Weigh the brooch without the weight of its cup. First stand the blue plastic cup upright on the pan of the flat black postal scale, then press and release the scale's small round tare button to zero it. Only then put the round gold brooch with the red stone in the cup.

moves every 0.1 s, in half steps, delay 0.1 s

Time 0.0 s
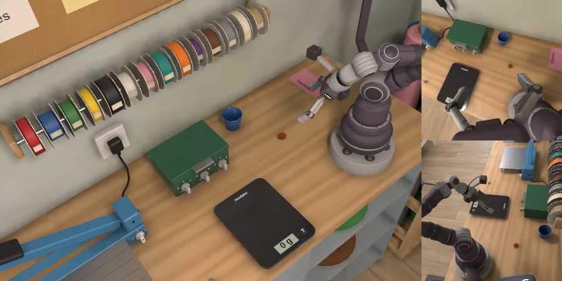C548 R540683435448581529539492592092e611648430

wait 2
R494500500496500501500
R486498496491498502500
R475496496484498503500e485482516
R465496496478496506500e477474523
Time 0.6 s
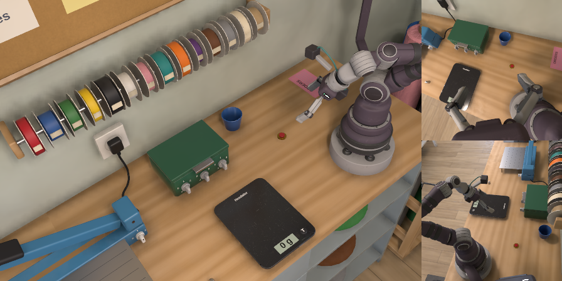C548 R538682434447581525538496592092e609647430

R453496496471498510500e468470531
R443498499467500511500e460466536
R433500506465502512500e449464539
R424506514465506512500e439466543
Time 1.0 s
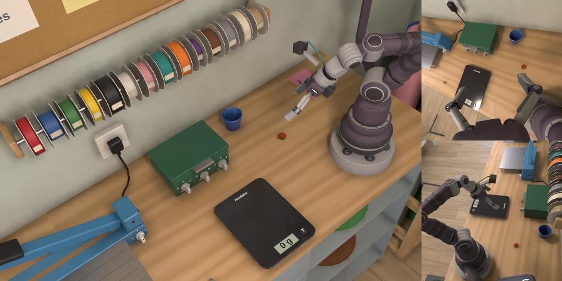C548 R529682434443582510537515592092e603641436

R418516525467512514500e429468544
R411530536469516514500e419474545
R412544549475520511500e410482543
R414560560484522509500
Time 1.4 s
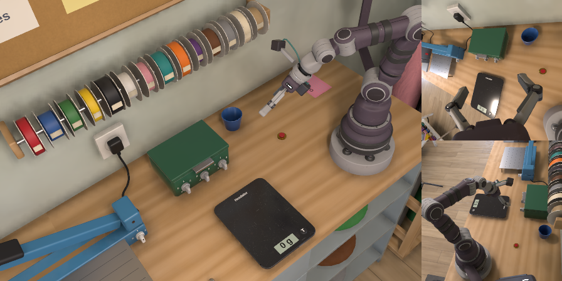C548 R514686439438578500542534584092e590636444

R424576571494526508500
R433590578502526506500
R447598585511524503500e399522522
R461602586521522500500
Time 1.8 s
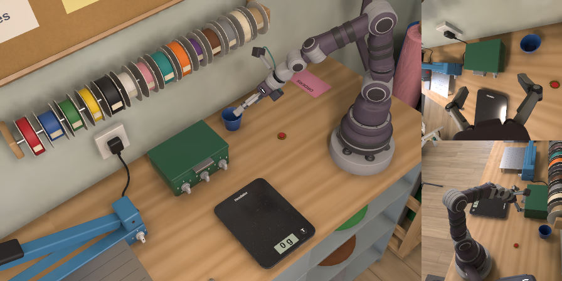C548 R502700452436577507553537576092e572638449

R475602586530518500500
R487596581536512498500
R497588578537508497500e425546497
R502576568539502495500e435546490
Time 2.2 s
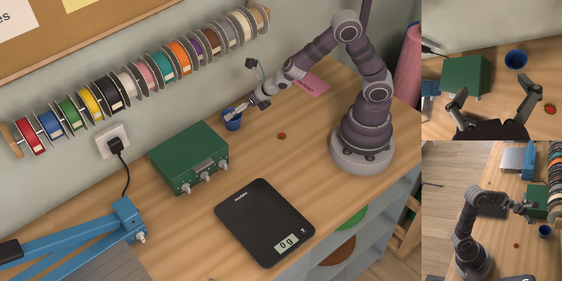C548 R499716465438574526559523577092e558644451

R508564560536498495500e444544488
R508550549533496495500
R508538539529496496500
R507528529521496497500
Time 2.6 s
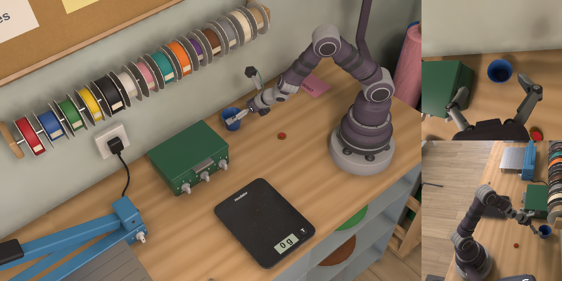C548 R500727475440569540559504581092e549651449

R506518519514496498500
R504510510
hold
hold
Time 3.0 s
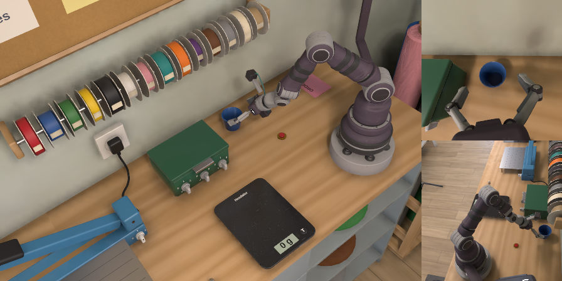C548 R501728477440568542557500582092e547653449

hold
R487522509500500500497
R476544518500500500493
R466560525
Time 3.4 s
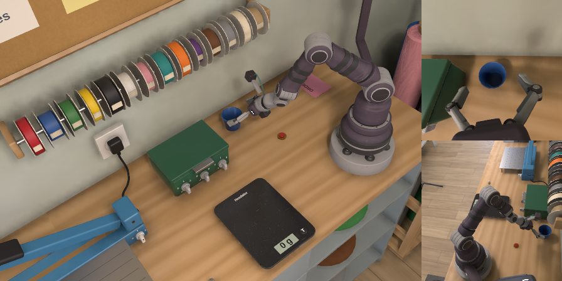C548 R499731478440568542557500582087e545656450

R466562525
R476544518
R488524511
hold
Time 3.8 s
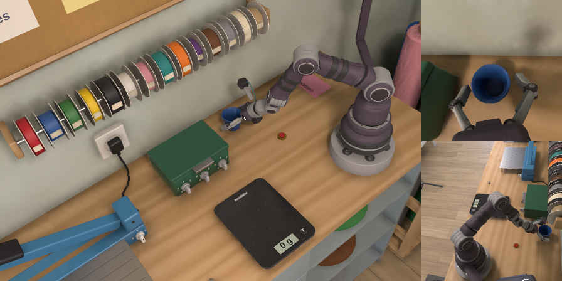C548 R494739481440568542557500582085e541665452

R499502501500500500460
R500500500500500500460
R500500500500500500460
R500500500500500500460
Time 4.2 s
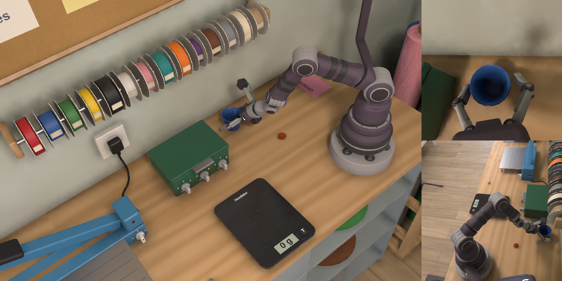C548 R494740481440568542557500582068e541665452

R500500500500500500460
R500500500500500500460
R500500500500500500490
R500500500500500500490
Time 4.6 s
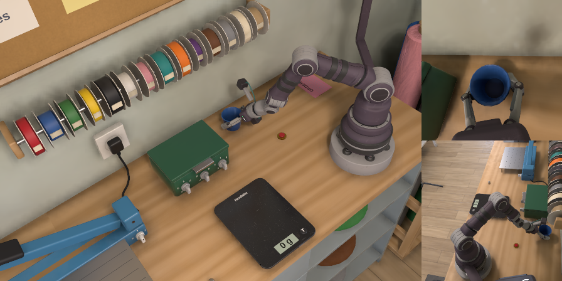C548 R494740481440568542557500582057e541665452

R500500500500500500490
hold
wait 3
R501464489500492500500
R503430473500482500500
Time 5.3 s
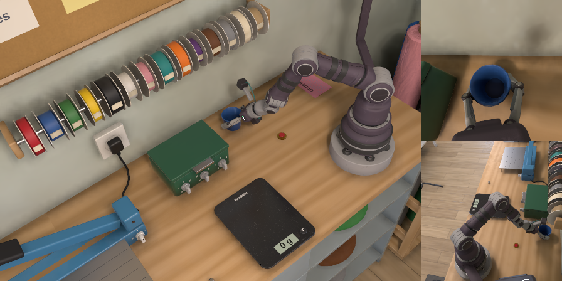C548 R494738481439568542557500582057e541664452

R507408448500474500500
R512406423500468500500
R516416398500466500500
R518428382500464500500
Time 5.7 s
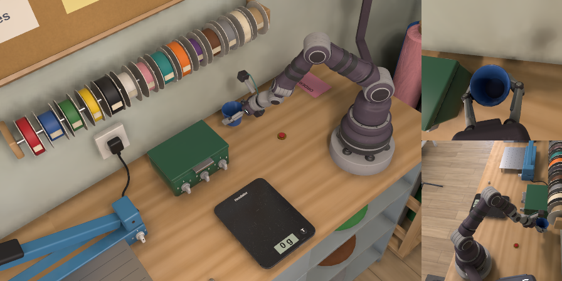C548 R496725472434568533545500590057e550650448

R521446369500464500500
R522460362500464500500
R524474358500464500500
R524486356500464500500
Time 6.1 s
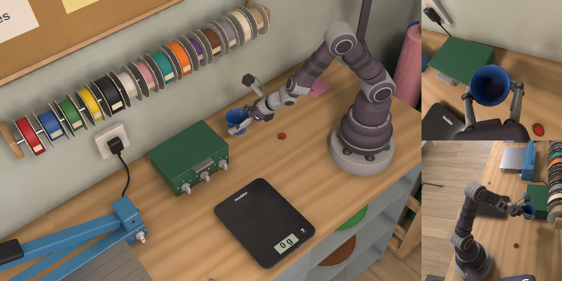C548 R499716451429567519526500597057e559644442

R526500354500464500500
R526512354499464499500
R524526356497464500500
R524540361497464500500
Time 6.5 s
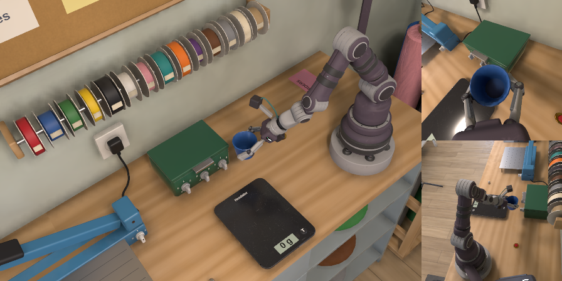C548 R503716427426568505506499600057e560645434

R522552368500464500500
R523562378500466500500
R519568401500470500500
R514568426499474499500
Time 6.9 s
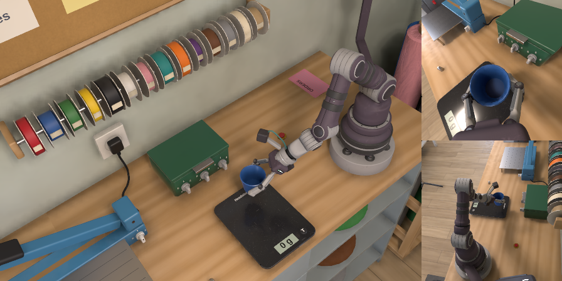C548 R507724405427568490486499599057e556653424

R508550455
hold
R502510493499496501500
hold
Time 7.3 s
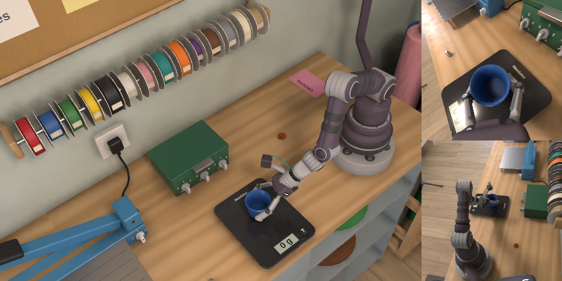C548 R508732397428568483477500597057e555658421

hold
hold
hold
R500512500
R500522500501500499516
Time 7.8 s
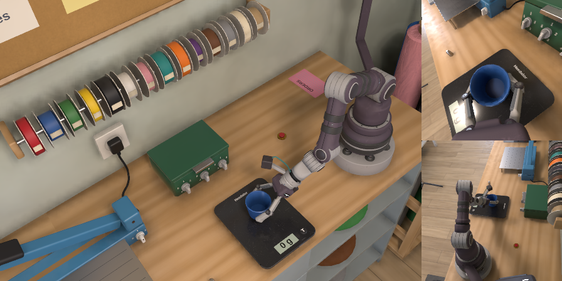C548 R508732397428567482476500597057e554659420

R500522500
R500512500500500500500
hold
hold
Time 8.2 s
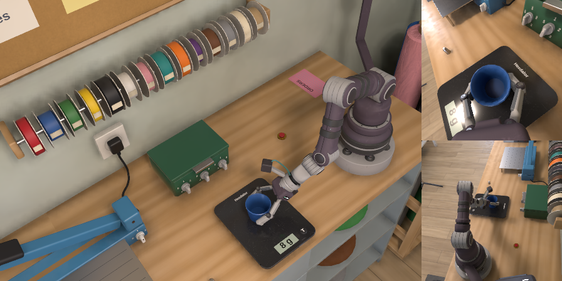C548 R508735397428567482476500597068e554661419

hold
hold
hold
R520476504
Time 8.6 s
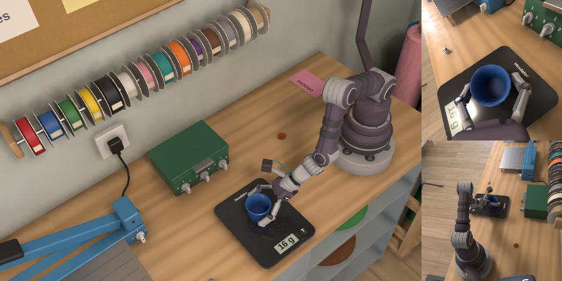C548 R508735397428567482476500597074e554661419

R539452508500500500493
R563428508
R578424500500500500473
R582448484501502499500e551460503
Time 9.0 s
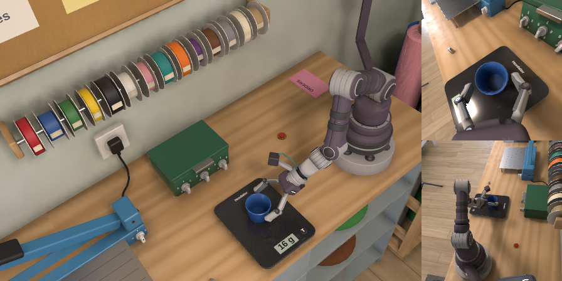C548 R515727398428567482476500597073e561652422

R576480465501502499460e531494483
R571506450501502499463e513520467
R567520446501502499460e505536458
R564534449500502497462e500552452
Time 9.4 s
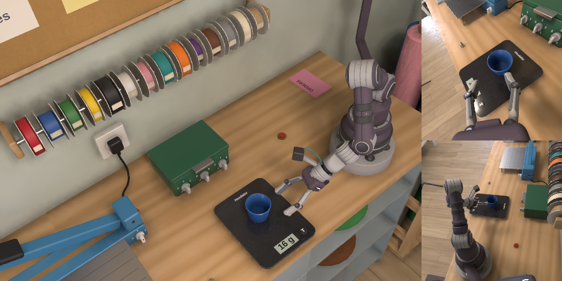C548 R529724391429568483477500597037e564653418

R557546455500502497463e497562452
R539554468e497562457
R522552483499502499500e493556468
R510538494e494538481
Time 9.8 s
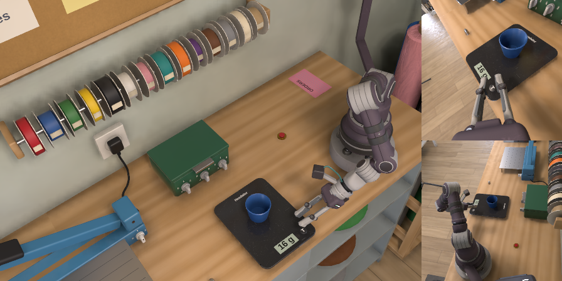C548 R537732385429569484478500598001e564663410

hold
hold
hold
hold
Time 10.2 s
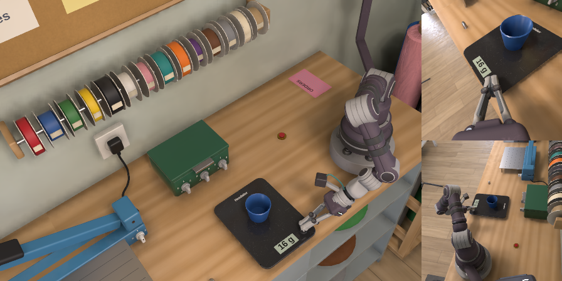C548 R537735385429569484479500598000e563665409

R499508499
R500516497
R501522499
R501522499
R500516500
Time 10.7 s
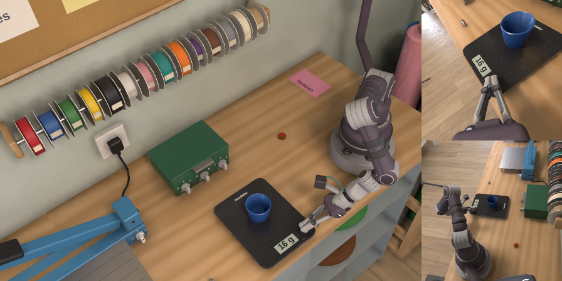C548 R537737385429569484479500598000e564668408

hold
hold
hold
R500464503501512499500
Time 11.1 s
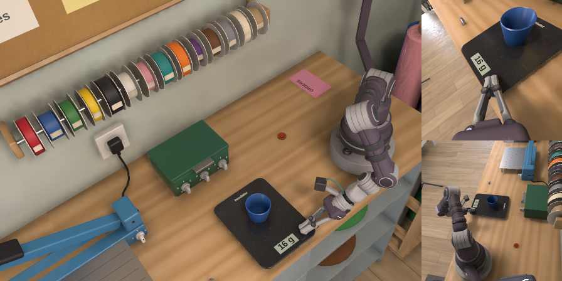C548 R537738385429569484479500598000e564668408

R499430511501524501508
R496424541503536503500
R494444575501544504510
R492470603501548504500
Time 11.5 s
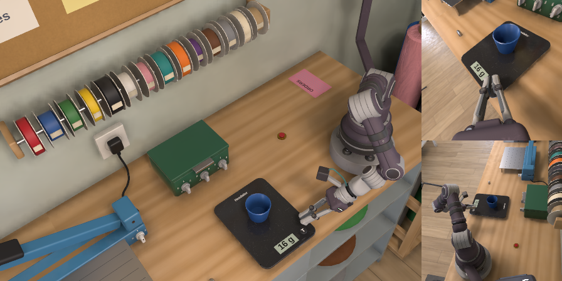C548 R537728390427568497495499600009e565661411

R490488618501550504506
R490498627504552504500e491484516
R489500630504552504507e495482515
R491500631504552504500
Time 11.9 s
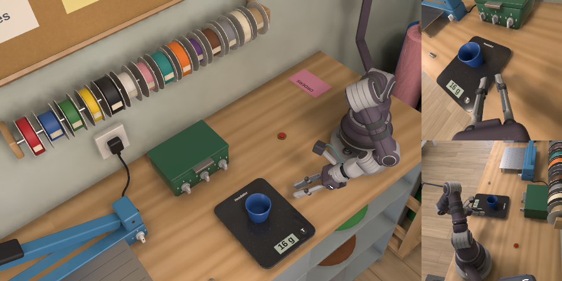C548 R535727410428567518524499597018e563657414

R491500631504552504507
R492500630504552504500e480492523
R492502630504552504507e479492524
R490502627503554503500
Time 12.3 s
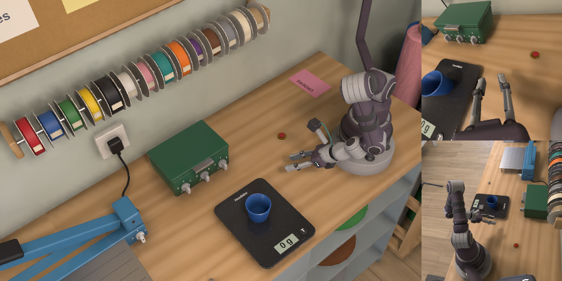C548 R533727434436564542554499584030e560656418

R484502624503554503506
R487506621503552503500
R493514619504552504500
R507536601503548503500
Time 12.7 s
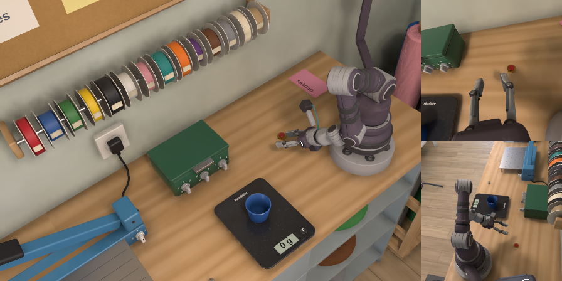C548 R531728452448563558574499568035e554656424

R517552576501544504500
R519546545501530504500
R511526522501516501500
hold
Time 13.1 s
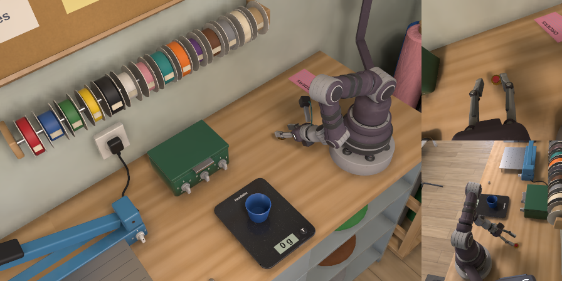C548 R533735462459562567585500552035e547664424

hold
hold
R498514507500500500490
R495528512
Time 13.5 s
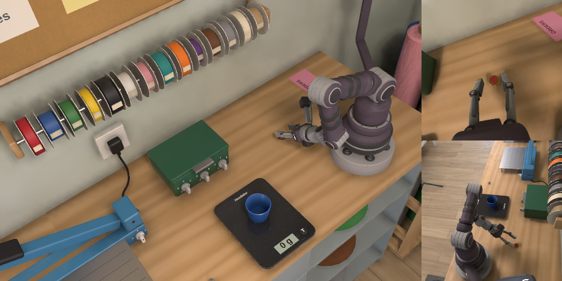C548 R533736462460562568586500551035e547665425

R493536517
R493532517
R494520511
R497510505
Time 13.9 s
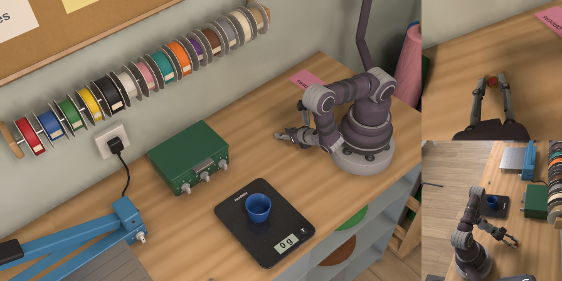C548 R532741465460562568586500551025e544671425

hold
R500502500500500500475
hold
hold
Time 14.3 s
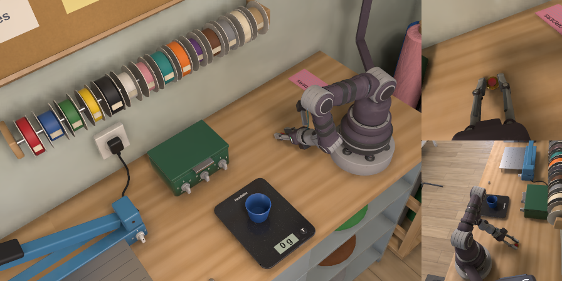C548 R532742465460562568586500551020e544672425

hold
hold
hold
hold
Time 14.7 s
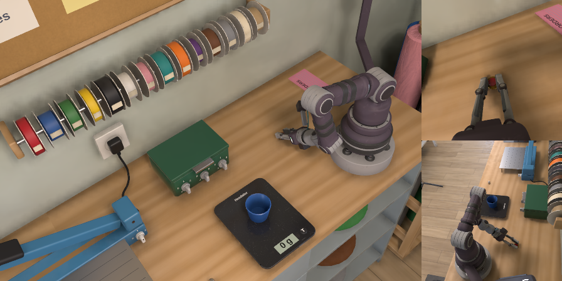C548 R532742465460562568586500551016e544672425

hold
R499470496497494497500
R497440487493488493500
R488420468491480487500
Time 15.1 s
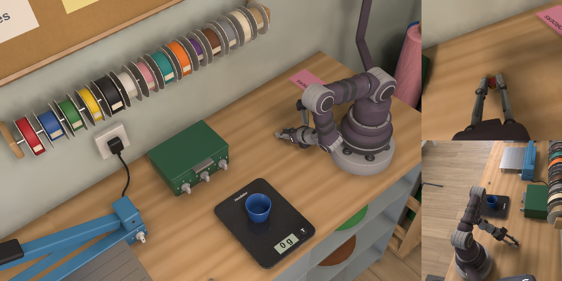C548 R532738464459563565584499554016e546666426

R478416448488472484500
R471430419487464479500
R467444396484460476500
R462458379483458475500
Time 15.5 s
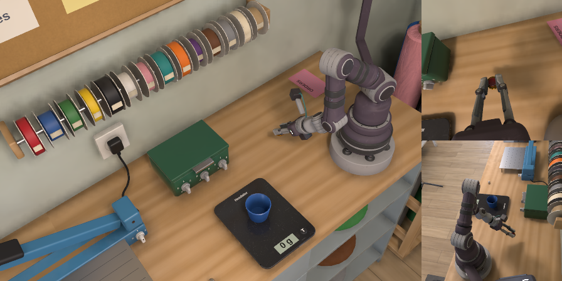C548 R528726452456573553573495568016e556648433

R458464369482458476500
R456468366482458476500
R454468364482458476500
R456470363480458475500
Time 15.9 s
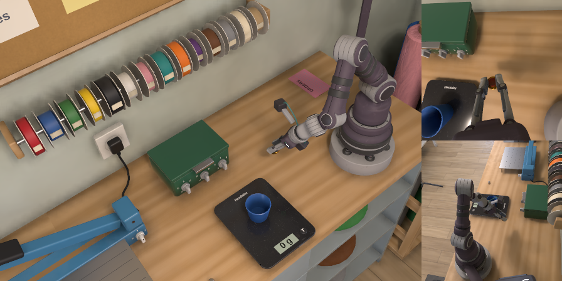C548 R521720431457583535555493583016e560645433

R456470363480458475500
R457476364480458475500
R457486370482458476500
R464508390484462479500
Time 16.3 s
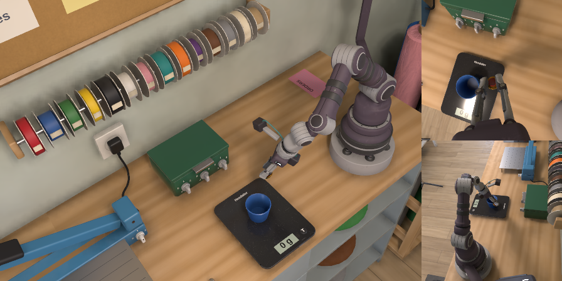C548 R513716408464592517533496594016e557650428

R474528416485470484500
R485528449491480490500
R492518475
hold
